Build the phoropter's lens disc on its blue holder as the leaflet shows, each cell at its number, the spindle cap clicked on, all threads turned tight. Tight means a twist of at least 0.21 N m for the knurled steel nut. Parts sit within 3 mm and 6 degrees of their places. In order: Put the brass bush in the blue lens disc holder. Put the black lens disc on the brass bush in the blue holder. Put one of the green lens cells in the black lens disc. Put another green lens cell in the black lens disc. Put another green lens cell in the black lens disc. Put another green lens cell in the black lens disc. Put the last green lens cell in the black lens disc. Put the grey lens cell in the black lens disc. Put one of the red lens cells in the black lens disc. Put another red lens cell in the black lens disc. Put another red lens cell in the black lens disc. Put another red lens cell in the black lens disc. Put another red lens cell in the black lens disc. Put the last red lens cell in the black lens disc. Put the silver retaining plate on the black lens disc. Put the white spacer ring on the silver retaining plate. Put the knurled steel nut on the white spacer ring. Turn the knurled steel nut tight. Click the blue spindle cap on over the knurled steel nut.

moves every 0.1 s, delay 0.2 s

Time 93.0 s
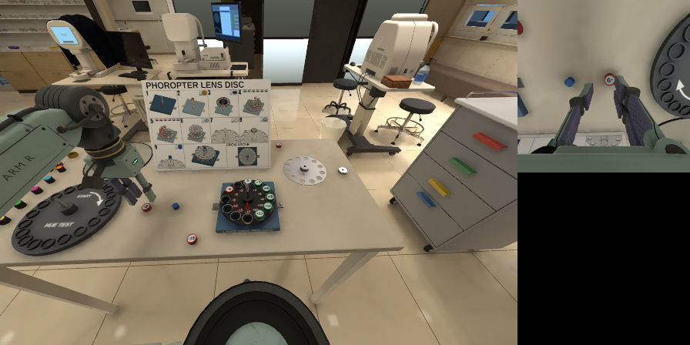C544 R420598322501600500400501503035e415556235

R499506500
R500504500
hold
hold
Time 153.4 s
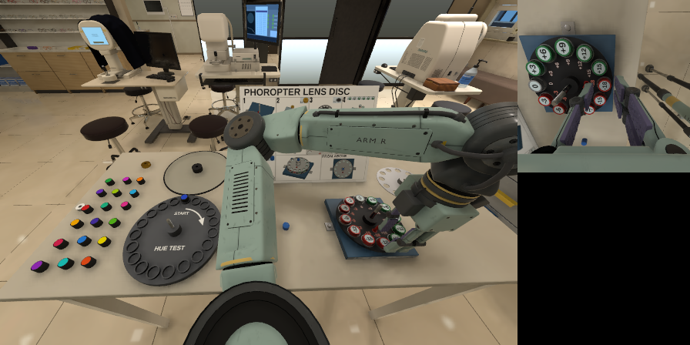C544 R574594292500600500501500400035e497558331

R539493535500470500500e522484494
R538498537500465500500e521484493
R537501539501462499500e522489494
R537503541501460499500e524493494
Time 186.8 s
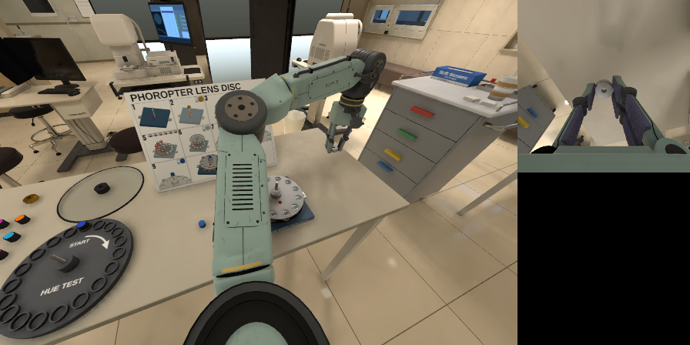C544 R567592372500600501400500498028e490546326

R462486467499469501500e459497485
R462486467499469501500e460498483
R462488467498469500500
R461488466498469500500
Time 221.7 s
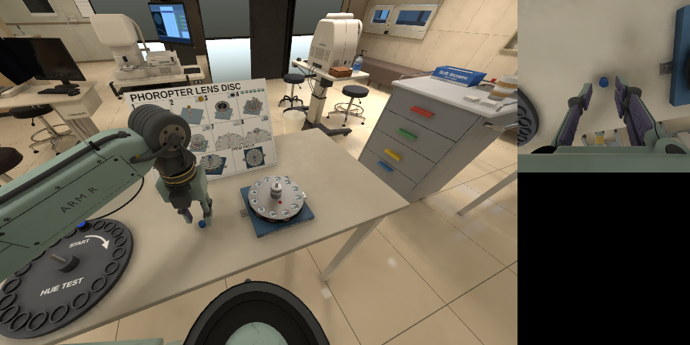C544 R462601308500600500600500509038e413560235

R501514501e499505500
R501512500e499504498
R500509500e500502499
R500505500
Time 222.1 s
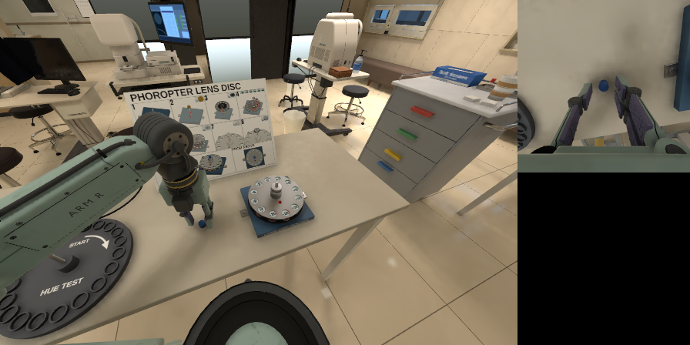C544 R463605309500600500600500509038e413562235

hold
hold
hold
hold
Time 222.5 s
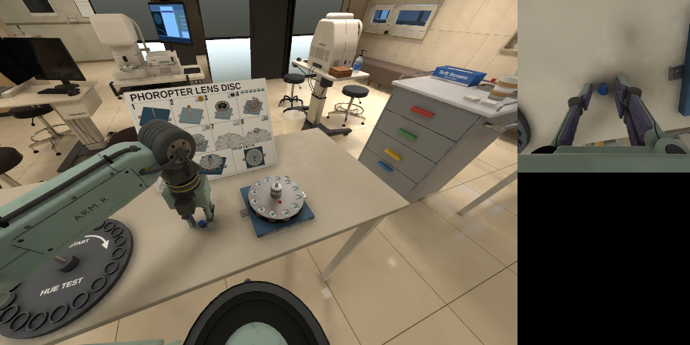C544 R463607309500600500600500509038e413563235

R500500500500500500472
hold
hold
hold
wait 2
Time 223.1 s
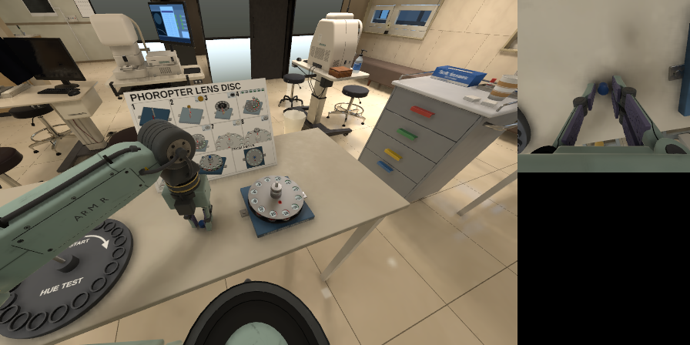C544 R463607309500600500600500509023e413563235

hold
hold
hold
hold
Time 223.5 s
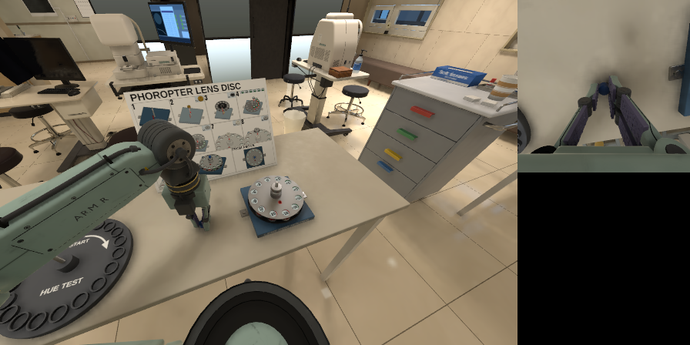C544 R463607309500600500600500509016e413563235

R500490500
R501480501
R510472504e504481510
R521470507e506474519
R532470511e508471528
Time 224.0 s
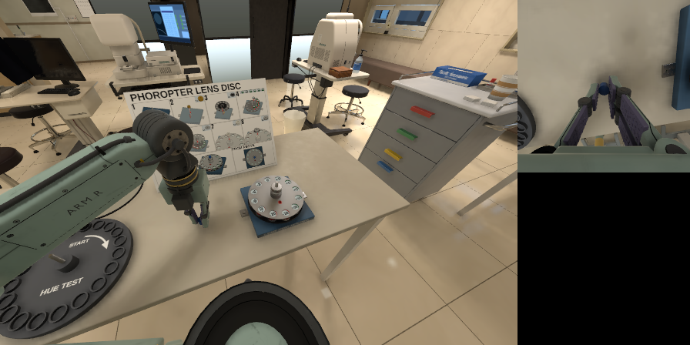C544 R463602309500600500600500509016e413561236

R538473513e510471533
R541477514
R542480514e510486545
R543482515
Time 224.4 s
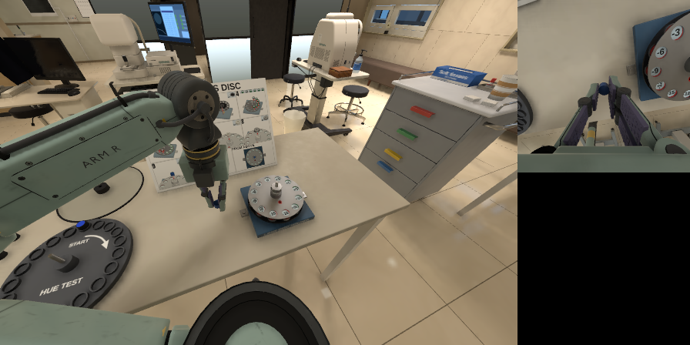C544 R477589314499600500600501509016e417549247

R544483516e516490549
R544485515e519491549
R543488515e521495549
R540492514e521499545
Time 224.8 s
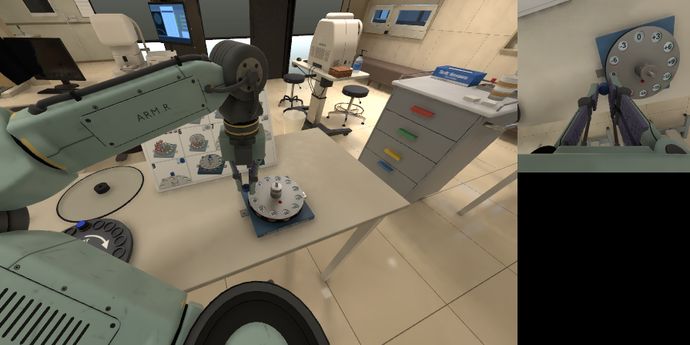C544 R495582320500600500600501509016e423542267

R532496511e518499533
R522501507e512501522
R513505504e505506515
R506507502e501511512
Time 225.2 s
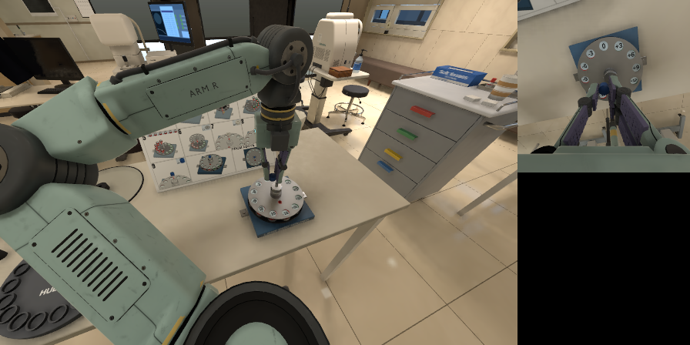C544 R511579325499600500600501509016e432540285

R501506501e498512508
R499504500e498508504
hold
R500501500
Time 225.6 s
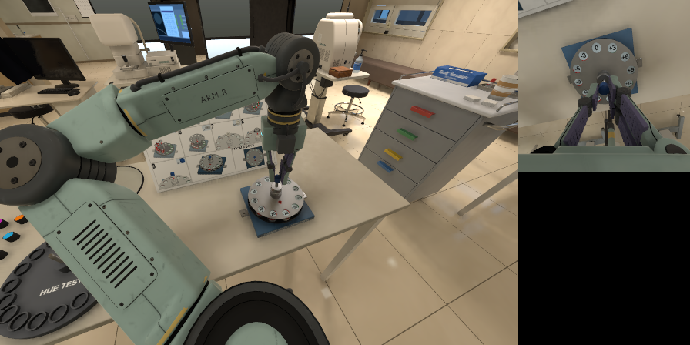C544 R513581326500600500600500509016e434544290

hold
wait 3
R500501500
R501502500
R501503500
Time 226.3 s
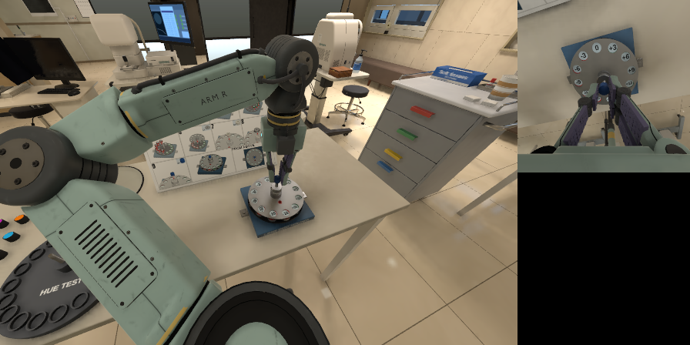C544 R513582326500600500600500509016e433544291

R500504500
R500504500
R500503500
R500502500
